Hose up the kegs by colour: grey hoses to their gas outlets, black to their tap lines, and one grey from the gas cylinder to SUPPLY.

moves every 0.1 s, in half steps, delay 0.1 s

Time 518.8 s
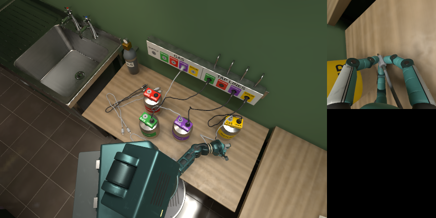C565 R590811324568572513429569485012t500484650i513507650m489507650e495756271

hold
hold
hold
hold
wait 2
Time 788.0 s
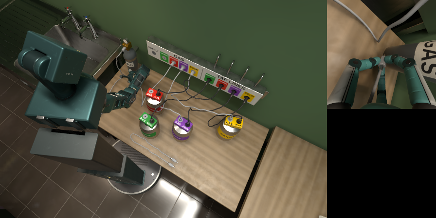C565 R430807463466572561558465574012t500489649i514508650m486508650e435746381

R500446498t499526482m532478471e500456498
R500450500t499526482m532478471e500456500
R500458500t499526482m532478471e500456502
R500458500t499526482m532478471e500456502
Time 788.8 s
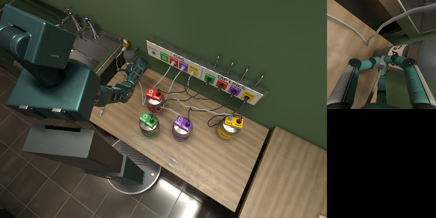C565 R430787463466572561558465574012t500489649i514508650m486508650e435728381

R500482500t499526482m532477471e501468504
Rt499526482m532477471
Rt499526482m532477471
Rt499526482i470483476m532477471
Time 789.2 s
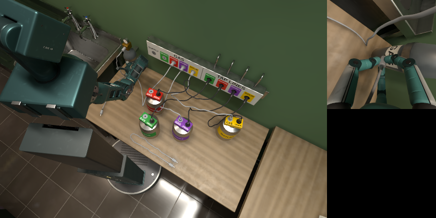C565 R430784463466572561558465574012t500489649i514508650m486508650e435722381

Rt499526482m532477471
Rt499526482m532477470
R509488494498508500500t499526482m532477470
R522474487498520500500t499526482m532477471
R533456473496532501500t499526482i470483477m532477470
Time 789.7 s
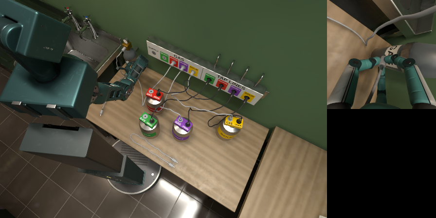C565 R430784463467572561559466573012t500489649i514508650m486508650e435722381

R539442461496540501500t499526482i470483477m532477470
R542434457493548504500t499527480i469483475m533476468
R541434463489552508500t499531477i465480470m537474462
R541438471488552513500t499534472i462478463m540473455
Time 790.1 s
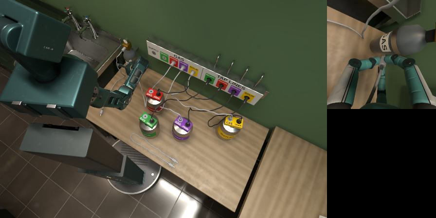C565 R438773456484574565577468555012t500489649i514508650m487508650e432728369

R539444482487552517500t499536470i460477459m542472451
R538448488484550520500t499536470m542472451
R535452493482548522500t499535470i460477460m541473452
R531454494482546524500t499531476i464480469m537474461
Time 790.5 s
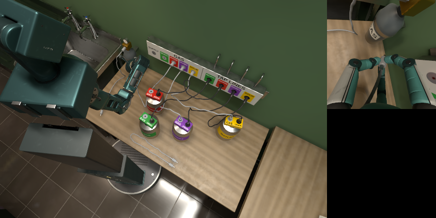C565 R447761451499579561595482526012t500489649i514508650m487508649e433729365

R525456493482546524500t499527481i469483476m533476468
R519462494486538521500t499526483i471484478m532476470
R511470494489528517500t498526482i470484477m532476469
R505482497492516512500t498526482i470484477m532476469
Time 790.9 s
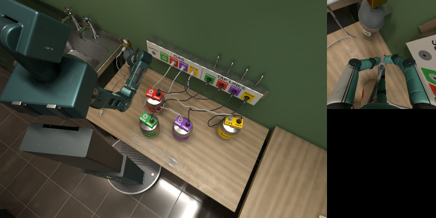C565 R452752450502586551600499496012t500489649i514508650m487508649e436727368

Rt498526482i471484478m532476470
R502500500t498526482i471484478m532476469
Rt498526482i471484478m532476469
Rt498526482i471484478m532476469
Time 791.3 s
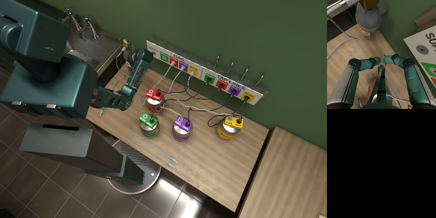C565 R453750449501588547599504489012t500489649i514508650m487508649e437727369

Rt498526482i471484478m532476469 B494500500
Rt498526482i471484478m532476469 B482500500
R499498496t498526482i471484478m532476469 B466500502
Rt498526482i471484478m532476469 B452499506
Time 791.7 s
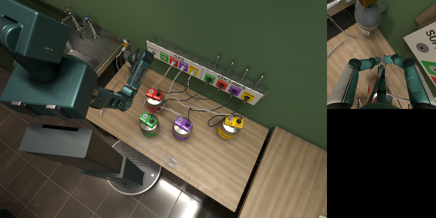C565 R454751447502588547599504488012t500489649i514508650m487508649e437727366

Rt498526482m532476469 B443499507
Rt498526482m532476469 B441499505
Rt498526482i471484479m532475469 B445499503
Rt498526482i471484479m533475469 B455499503
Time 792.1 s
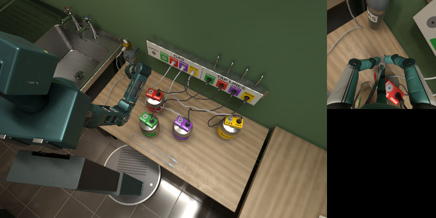C565 R450750421502588548599504489012t500489649i514508650m487508649e434727339

Rt498526481i471484478m533475468 B470499502
Rt498526481i471484478m532475468 B486499502
Rt498526481i471484478m532475468
Rt498526481i471484478m532475468
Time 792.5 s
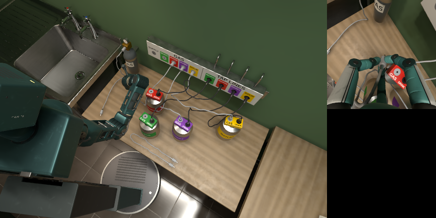C565 R448750410501588548599504490012t500489649i515508650m487508649e432727331

Rt498526482i471484479m533475468
Rt498526482i471484479m533475468
Rt498526482i471485479m533475468
Rt498526482i471485479m533475468
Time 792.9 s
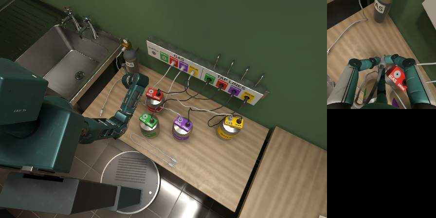C565 R448750412501588547599504490012t500489649i515508650m487508649e432727332

Rt498526482i471485479m533475468
Rt498526482i472485479m533475468
Rt498526482i472485479m533475468
Rt498526482i472485479m533475468
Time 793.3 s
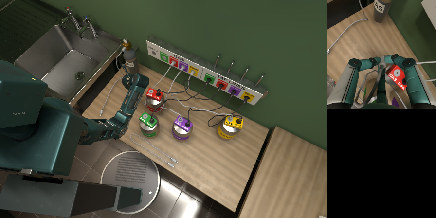C565 R448750412501588547599504490012t500489649i515508650m487508649e432727332

Rt498526482i472485479m533475468 B500500500
R506498499496504503500t498526481i472485479m533475467
R518498500489512506500t498527481i472485479m533475467
R531496504480522510500t498526481i472485479m533475467
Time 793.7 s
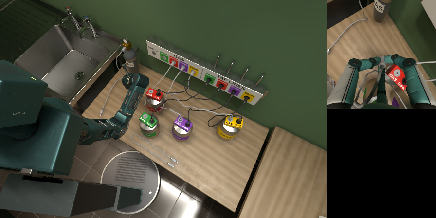C565 R449750411501588547599505489012t500489649i515508650m487508649e433726332

R544494503475530515500t498526481i472485479m533475467
R547490502471534518500t498526481i472485479m533474467
R549488498469536519500t498526482i472485479m533474467
R544488495467534519500t498526482i472485480m533474467
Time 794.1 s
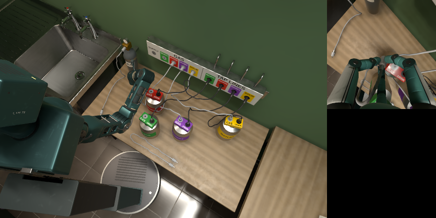C565 R458749412499596529593511465012t500489649i515508650m487508649e441721340

R540492494469532519500t498527482i472485480m533474467
R535494493471530516500t498527482i472485480m533474467
R533498491473530516500t498527482i472485480m533474467
R531500492475526515500t498527482i472485480m533474467
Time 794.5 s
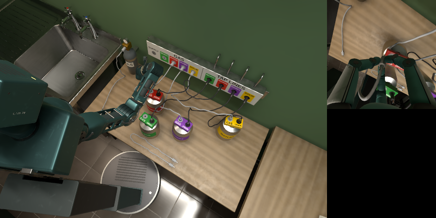C565 R466747410491599508581512443012t500489650i515508650m487508649e448714346

R527506490477522515500t498527481i472485480m533474467
R521510492480518512500t498527481i472485480m533474467
R513516493487514509500t498527481i472485480m533474467
R507514496493508504500t498527481i472485480m533474467
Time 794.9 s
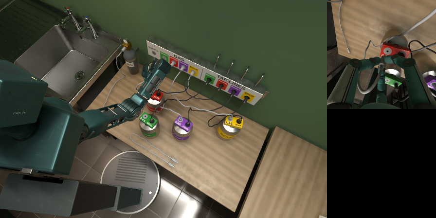C565 R470749408481598495571510430012t500489650i515508650m487508649e452710349

R504512497496504503500t498527481i472485480m533474467
R500508500t498527481i473485480m533474466
R500504500500500500500t498527481i473485480m533474466
Rt498527481i473485480m533474466
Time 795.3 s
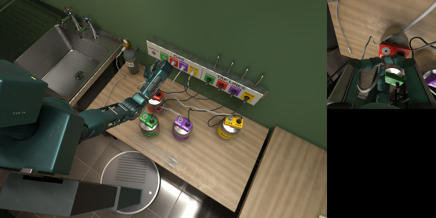C565 R471751407479597493568509427012t500489650i515508650m487508649e453709349

Rt498527481i473485480m533474466
Rt498527481i473486480m533474466
Rt498527481i473486480m533474466
Rt498527481i473486480m533474466
Rt498527481i473486480m533474466
Rt498527481i473486480m533474466
R500508498502500502500t498527481i473486481m533473466
R499524494504500501500t498527481i473486481m533473466
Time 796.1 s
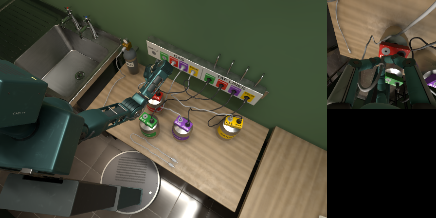C565 R471751407479598493568509427012t500489650i515509650m487508649e453709349

R498532492505502503500t498527481i473486481m533473466
R499526496t498527481i473486481m533473466
R500516500502500500500t498527481i473486481m533473466
R500512500t498527481i473486481m533473466
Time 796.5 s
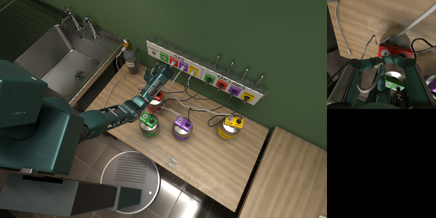C565 R471756406477597495567512427012t500489650i515509650m487507649e453711347

R500512500t498527481i473486481m533473466
R500512500t498527481i473486481m533473466
R500510500t498527481i473486481m533473466
R500510500t498529479i471485479m535472463
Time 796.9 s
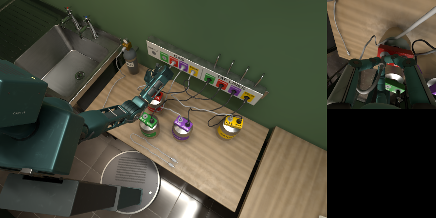C565 R471759406478597496568512427012t500489650i515509650m487508649e452712347

R500510500t498528479i470484477m534473463
Rt498531476i466482472m537472457
Rt498534472i462479466m540471451
Rt498535470i461478463m541471448
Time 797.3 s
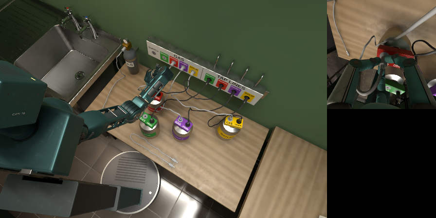C565 R471760406478598496568512427011t500490649i515509650m488507649e452711347

Rt498535470i461478463m541471448
R500510500t498535470i461478463m541471449
R498516500t498535470i460478463m541471449
R498524500t497534471i460478463m541471449
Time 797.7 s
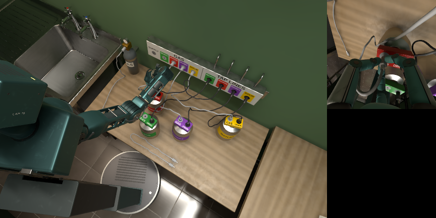C565 R471760406478598496568512427011t500490649i515509650m488507648e452711347

R498528500t497534471i460478463m541471449
R498534502t497534471i460478463m540471452
R500540502t500533472i457475454m541476457
R500542502
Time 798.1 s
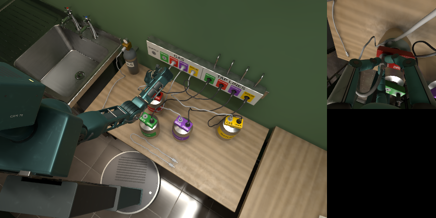C565 R471761406479598497568512427011t500491648i515509650m488507648e452711347

R501538504
R500538502
hold
hold
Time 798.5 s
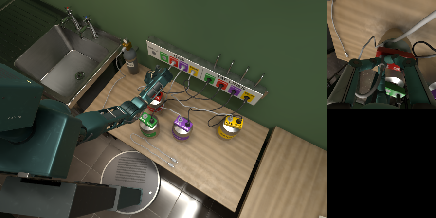C565 R471763406479598497568512427011t500490648i515508649m487507648e452711347

hold
R500526502
R500516500
R500508500
R500500500
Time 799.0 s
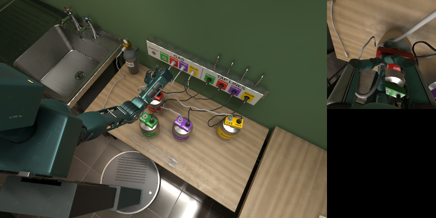C565 R471762406479598496568512427011t500490648i515509650m487507648e452712347

R500496500
R500492500
Rt500532474i459476458m540477459
Rm540477458
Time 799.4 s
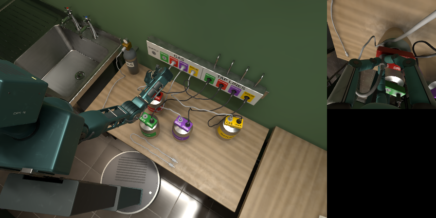C565 R471762406479598495568511427011t500490648i515509650m488507649e452712347

Rt500534472i457475454m542476455
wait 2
R500498500t500519488i474485482m525485482
R500500500t500500499i499500500m501500500
R500502500t500499500i501500500m500500501
